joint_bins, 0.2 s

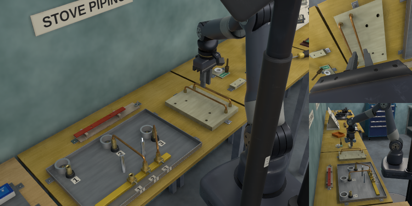R joints 8 25 90 0 64 -26, 475 -60 112, 1 0 -100, -30 95 0, 21. Torso joints 463. Base. Camera -467 599 842, 74 -34 -59, -45 -89 -5

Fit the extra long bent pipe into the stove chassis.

127 135 134 128 115 129 40 128 128 128 128
